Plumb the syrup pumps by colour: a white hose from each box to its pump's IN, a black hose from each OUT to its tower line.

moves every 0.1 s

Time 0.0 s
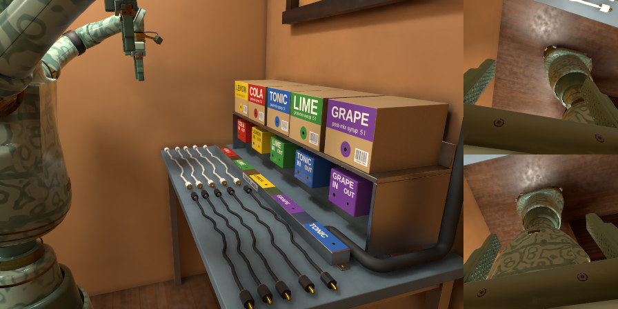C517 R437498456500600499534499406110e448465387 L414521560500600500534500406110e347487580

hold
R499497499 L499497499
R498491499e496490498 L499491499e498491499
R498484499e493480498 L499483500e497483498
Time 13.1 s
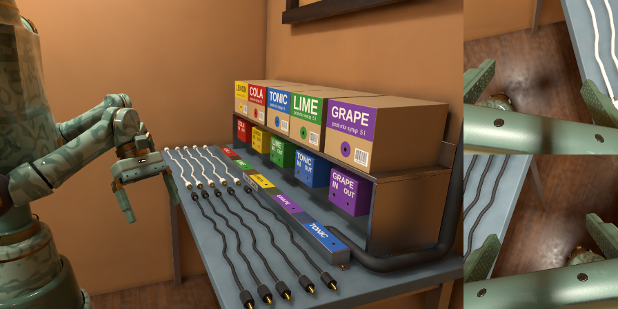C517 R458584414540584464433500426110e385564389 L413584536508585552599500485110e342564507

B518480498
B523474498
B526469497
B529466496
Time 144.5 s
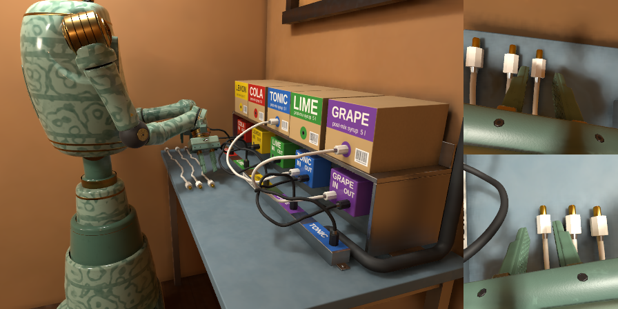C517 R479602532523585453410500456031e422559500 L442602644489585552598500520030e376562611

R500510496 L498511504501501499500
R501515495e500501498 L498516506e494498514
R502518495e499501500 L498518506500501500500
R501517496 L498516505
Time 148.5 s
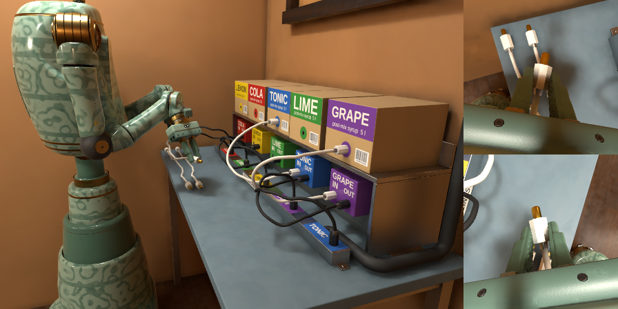C517 R469584510538585463430500428020e398563484 L432584623509585552598500482020e361563603

hold
R500500500
hold
hold
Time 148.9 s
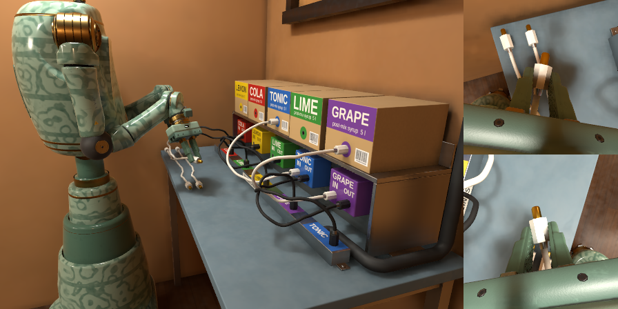C517 R469584510538585463430500428020e398563484 L433584623509585552598500482020e361563603

hold
R501498508501497500500 L504495499499503499500
R502495517503494499500 L508490498498506497500
R504492529504490499500 L514484498496510495500
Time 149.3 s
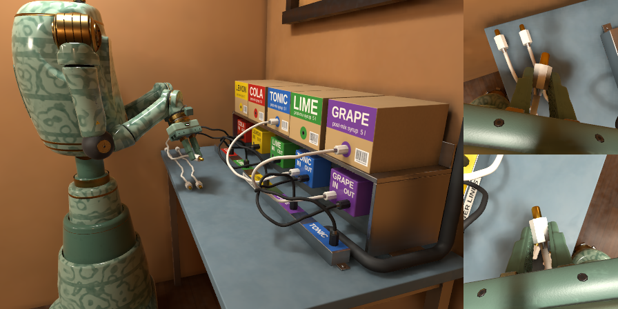C517 R470583515541585467435502424020e399563485 L435581622515586550597497476020e361563604

R506489540506486499500e514499509 L519478497494513494500
R507488546507484499500e518498509 L522474496493515493500
R507487548507484499500e519497509 L524473495493516493500
R506487549508483498500 L523473495494516492500
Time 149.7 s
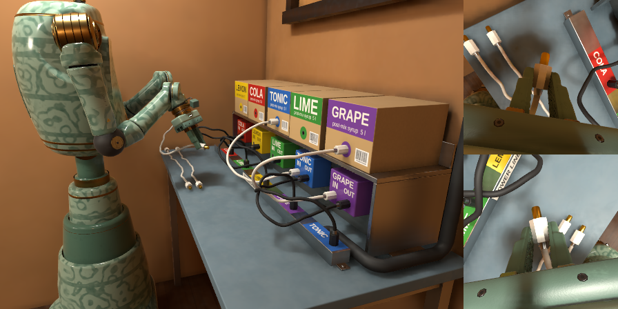C517 R472578532547586483451510413020e406562490 L444572621531587537590486458020e366563609

R505487549508483498500 L523473494494517492500e514496517
R505487548507483499500 L522472495493517493500e516495516
R506487549507483499500 L523472495493516493500
R508487548508484499500 L524473495493516492500
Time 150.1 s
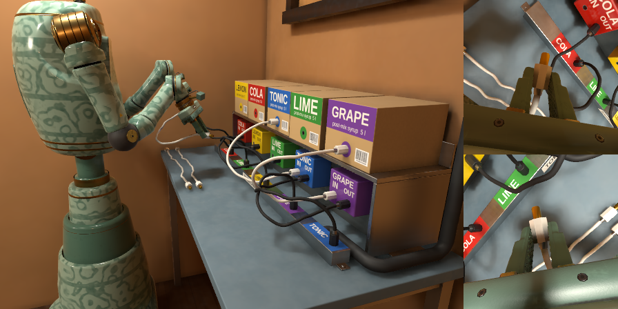C517 R475572556551586507478521405020e415560495 L455558618550585516572470438019e373560615

R510487546508484499500e529489506 L526475496493516492500
R519490539508484498500e535486500 L532480501494515493500
R531494532507485499500e538484496 L539486505494514493500
R541497525506486499500 L547493509494513494500
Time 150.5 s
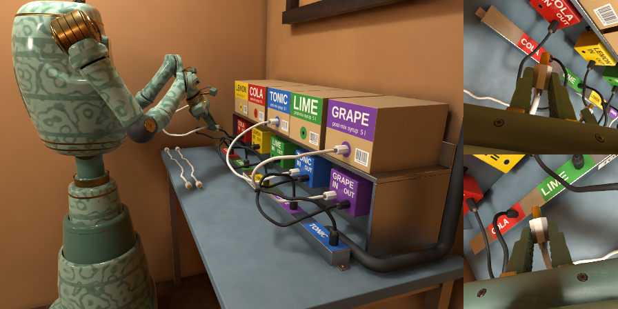C517 R484569572548583527500531405020e429554497 L470551619560580496553457427019e382556623

R547498520506487499500 L551497513495513494500
R547503517507487499500 L549500513495512493500
R542510517507488499500 L543502509495511494500
R532523517506490498500 L532505504496509495500
